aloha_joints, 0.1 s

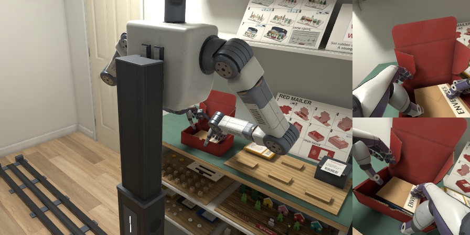R joints 28 28 -84 105 -7 -55 94, 393 37 924, 1 37 -93, 99 12 6, 84, tips 15 -3 124, 21 96 125, 4 96 125, -11 98 122, -28 97 106. L joints 17 55 -71 116 -32 -47 126, 438 162 973, 35 -44 -83, -93 -27 -25, 80, tips 15 2 124, 22 -89 126, 4 -96 125, -13 -97 122, -27 -94 107. Torso joints 926. Base. Camera -679 -656 1590, 69 60 -40, 67 -74 4
[0.293, 0.961, -1.246, 2.021, -0.566, -0.826, 2.193, 0.83, 0.015, 0.002, 0.124, 0.022, -0.089, 0.126, 0.004, -0.096, 0.125, -0.013, -0.097, 0.122, -0.027, -0.094, 0.107, 0.497, 0.487, -1.460, 1.835, -0.130, -0.958, 1.635, 0.87, 0.015, -0.003, 0.124, 0.021, 0.096, 0.125, 0.004, 0.096, 0.125, -0.011, 0.098, 0.122, -0.028, 0.097, 0.106, 0.926, 0.000, 0.000, 0.000]

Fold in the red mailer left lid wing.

[0.263, 0.884, -1.218, 1.951, -0.691, -0.869, 2.241, 0.84, 0.015, 0.002, 0.125, 0.023, -0.094, 0.125, 0.004, -0.096, 0.125, -0.013, -0.096, 0.122, -0.027, -0.094, 0.107, 0.511, 0.483, -1.466, 1.794, -0.054, -0.921, 1.621, 0.88, 0.015, -0.003, 0.124, 0.021, 0.096, 0.125, 0.004, 0.096, 0.125, -0.017, 0.095, 0.124, -0.028, 0.098, 0.106, 0.925, 0.000, 0.000, 0.000]
